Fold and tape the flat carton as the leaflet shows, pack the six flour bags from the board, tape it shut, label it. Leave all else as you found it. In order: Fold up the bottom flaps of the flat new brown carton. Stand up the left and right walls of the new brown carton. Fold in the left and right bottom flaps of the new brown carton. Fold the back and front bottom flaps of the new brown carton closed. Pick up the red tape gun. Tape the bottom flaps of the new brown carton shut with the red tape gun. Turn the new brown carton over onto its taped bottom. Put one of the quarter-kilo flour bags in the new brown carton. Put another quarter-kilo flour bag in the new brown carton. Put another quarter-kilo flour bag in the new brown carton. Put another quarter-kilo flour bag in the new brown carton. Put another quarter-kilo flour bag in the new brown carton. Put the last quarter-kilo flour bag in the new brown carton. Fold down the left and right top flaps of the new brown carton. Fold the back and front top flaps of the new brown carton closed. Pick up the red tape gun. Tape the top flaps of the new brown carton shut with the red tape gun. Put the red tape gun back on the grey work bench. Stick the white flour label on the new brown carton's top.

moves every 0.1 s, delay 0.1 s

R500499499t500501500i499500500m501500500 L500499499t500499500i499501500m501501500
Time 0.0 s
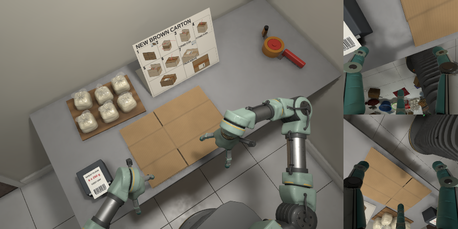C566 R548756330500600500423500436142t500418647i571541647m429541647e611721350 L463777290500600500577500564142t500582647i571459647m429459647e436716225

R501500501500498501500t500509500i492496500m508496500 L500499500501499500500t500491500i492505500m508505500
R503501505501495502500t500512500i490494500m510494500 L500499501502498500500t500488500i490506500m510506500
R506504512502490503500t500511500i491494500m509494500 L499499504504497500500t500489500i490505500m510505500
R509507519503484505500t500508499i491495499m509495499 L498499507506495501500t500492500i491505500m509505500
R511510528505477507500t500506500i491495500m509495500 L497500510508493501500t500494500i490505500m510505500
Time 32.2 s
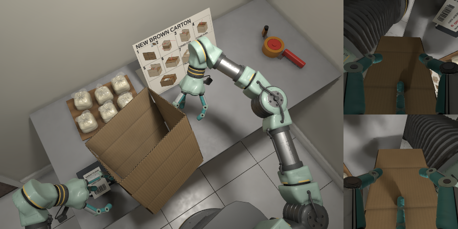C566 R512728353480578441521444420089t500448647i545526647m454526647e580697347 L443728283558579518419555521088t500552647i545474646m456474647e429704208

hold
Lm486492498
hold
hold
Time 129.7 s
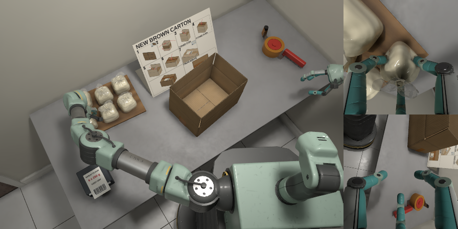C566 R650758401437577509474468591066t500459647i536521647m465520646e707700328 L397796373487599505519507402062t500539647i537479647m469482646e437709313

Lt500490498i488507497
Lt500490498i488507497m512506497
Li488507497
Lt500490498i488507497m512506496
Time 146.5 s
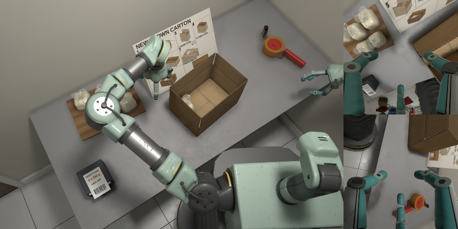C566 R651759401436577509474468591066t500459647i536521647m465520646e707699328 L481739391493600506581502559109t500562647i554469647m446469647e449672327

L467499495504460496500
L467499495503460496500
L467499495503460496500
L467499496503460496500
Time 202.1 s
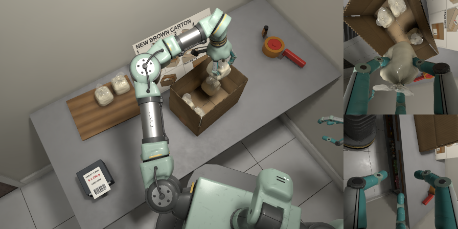C566 R657759349443577530507468594066t500459647i536521647m465520646e685699261 L550727404521598499445513582048t500535646i530483647m477486646e480676363

L518498499
L508498499
hold
hold
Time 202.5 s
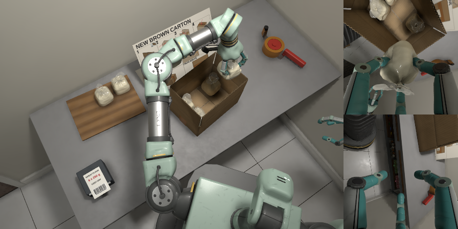C566 R657759349443577530507468594066t500459647i536521647m465520646e685699261 L559727404524597498457513589048t500535646i530483647m477486646e487677364

L499498498501500500500
hold
hold
L498498499
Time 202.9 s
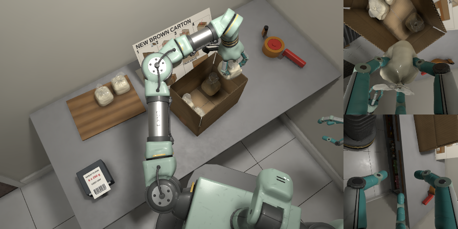C566 R657759349443577530507468594066t500459647i536521647m465520646e685699261 L560727404524597498457512590048t500535646i530483647m477486646e487677364

hold
hold
L497499499
L496500499
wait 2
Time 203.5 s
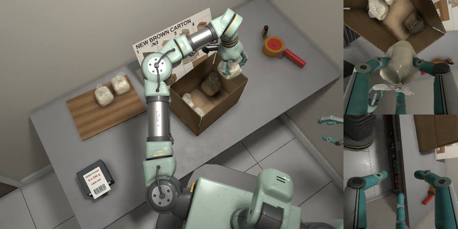C566 R657759349443577530507468594066t500459647i536521647m465520646e685699261 L559727404524597499457512590048t500535646i530483647m477486646e487677364

L497499499
hold
L498498499
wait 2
L499502499
L499509499
L499522499
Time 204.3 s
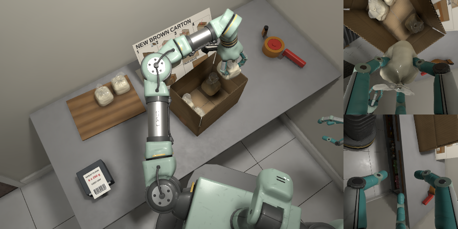C566 R657759349443577530507468594066t500459647i536521647m465520646e685699261 L559728404524597499457512590048t500534646i530483647m477486646e486677364

L500535500
L501549500
L502560500
L503565500
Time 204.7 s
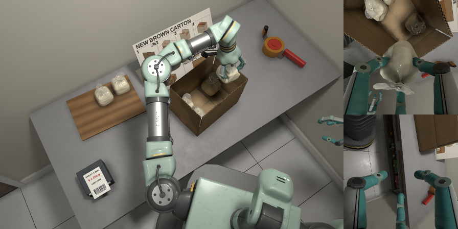C566 R657759349443577530507468594066t500459647i536521647m465520646e685699261 L559737404524597499457512590048t500534646i530483647m477487646e486682365

L503566501
L504563500
L505559500
L506555500
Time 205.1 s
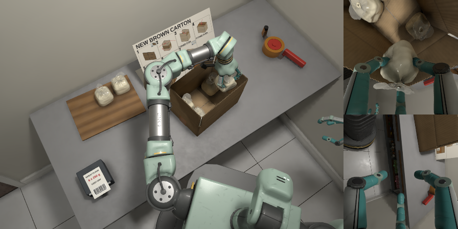C566 R657759349443577530507468594066t500459647i536521647m465520646e685699261 L561757405524597498457512590048t500534646i530483647m477487646e487695367

L506551501
L505548501
L504544501
L504541500
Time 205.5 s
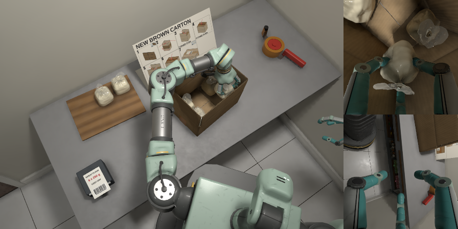C566 R657759349443577530507468594066t500459647i536521647m465520646e685699261 L563774406524597498457512590048t500534646i530483647m477487646e490705367

L503537499
L501533499
L500527499
L499521499
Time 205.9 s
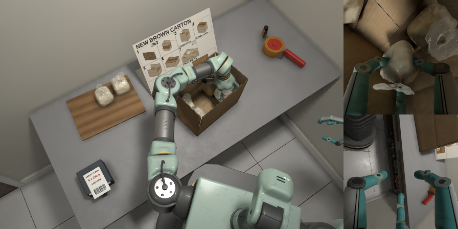C566 R657759349443577530507468594066t500459647i536521647m465520646e685699261 L564787406524597498457512590048t500534646i530483647m477487646e494713366

L499515499
hold
hold
L498501498
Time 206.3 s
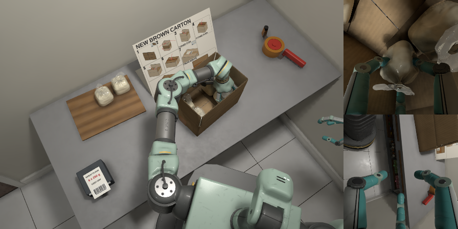C566 R657759349443577530507468594066t500459647i536521647m465520646e685699261 L565793406524597499457512590048t500534646i530483647m477487646e495717366

hold
hold
hold
hold
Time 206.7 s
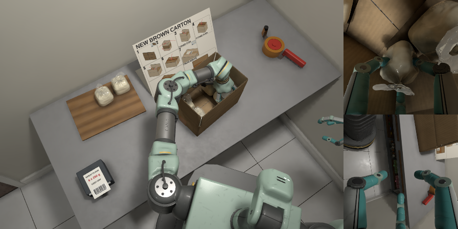C566 R657759349443577530507468594066t500459647i536521647m465520646e685699261 L565794406524597499457511590048t500534646i530483647m477487646e495717366

L499499499t500493498i489506496m507504497
Lt500500499i497501498m497498500
Lt500507500i505497499m488493501
Lt500507500i506496500m487492501
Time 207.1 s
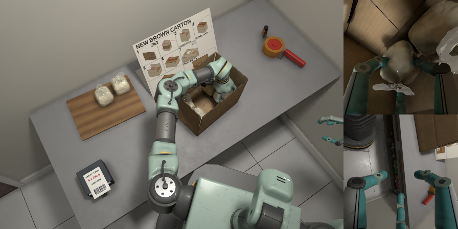C566 R657759349443577530507468594066t500459647i536521647m465520646e685699261 L565794406524597499457511590051t500536647i532482647m476486646e495717366

Lt500506500i504498499m490493500
Lt500504500i501498499m493494499
Lm497497499
Li498500500m501500500
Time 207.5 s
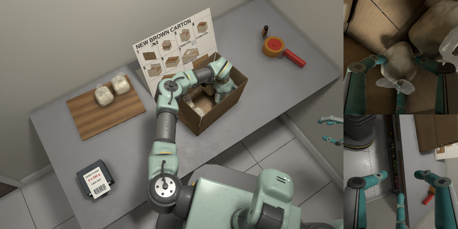C566 R657759349443577530507468594066t500459647i536521647m465520646e685699261 L565794406524597499457511590073t500544646i540478647m462478647e495717366

L498497499i497501500
L498493499m502502500
L497486498i497501500m501501500
L497479498i497501500
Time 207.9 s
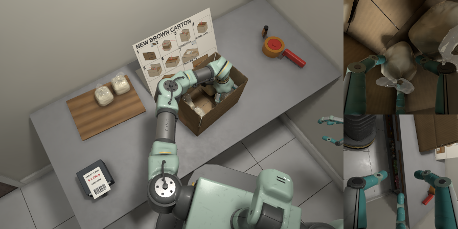C566 R657759349443577530507468594066t500459647i536521647m465520646e685699261 L564793406524597499457512590073t500544646i539478647m462478646e495717366

L496470498t500499500i497501500
L495461498i497501499
L494452497i499501500
L493445497t500499500
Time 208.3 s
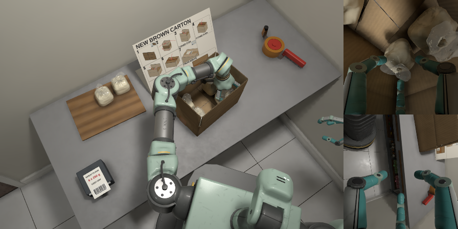C566 R657759349443577530507468594066t500459647i536521647m465520646e685699261 L564785406524597499457512590070t500544647i536479646m462478647e493712367

L492439497i501500500
L491433497t500502500i503499500m499499500
L490429497t500504500i505497500m497498500
L489427497499499500500t500502500i502499500m499499500
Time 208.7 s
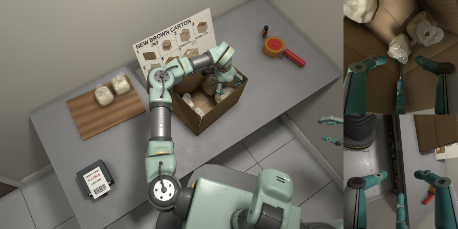C566 R657759349443577530507468594066t500459647i536521647m465520646e685699261 L562766405524597499457512590072t500544647i538478646m462478647e489702367

L484430497499498501500t500508500i508495500m492496500
L476436499499497501500t500505500i501499500m498499500
L463446502500495502500t500509500i508495500m492496500
L451457504500492502500t500512500i511493500m489493500
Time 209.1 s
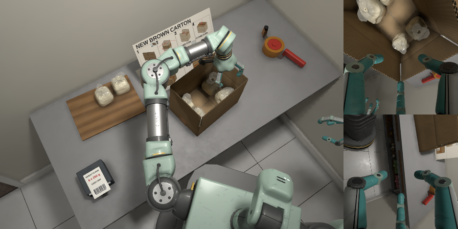C566 R657759349443577530507468594066t500459647i536521647m465520646e685699261 L557745405524597499455512589084t500551647i543475647m457475647e484689366

L440467507500490503500m489494500
L433474508499488504500
L428479509499487504500
L426482509500487504500
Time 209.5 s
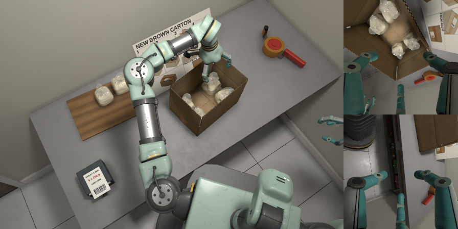C566 R657759349443577530507468594066t500459647i536521647m465520646e685699261 L539735408520598501445510583108t500562647i553469647m446469647e473681363

L425485509500487504500i501500500
L424488509500487504500
L424492509500486504500
L423495510501486504500
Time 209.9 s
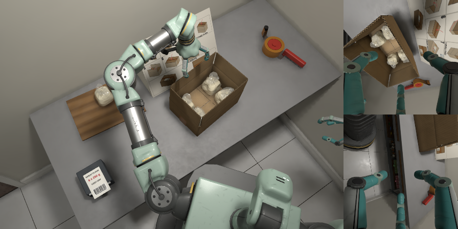C566 R657759349443577530507468594066t500459647i536521647m465520646e685699261 L516731411516599504434508575109t500562647i554469647m446469647e459678358

L423497510501486504500
L423498510501487504500
L424498509501487504500e475498484
L424499509501487504500
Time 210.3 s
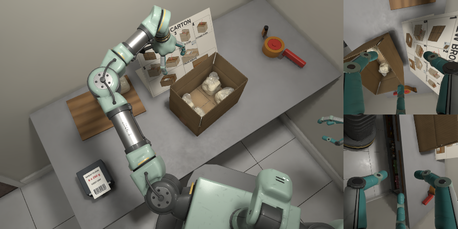C566 R657759349443577530507468594066t500459647i536521647m465520646e685700261 L493730415512599507424505564109t500562647i554469647m446469647e448678353

L424499509502486504500
L424499510502486504500
L424499510502486504500
L424499509502486503500
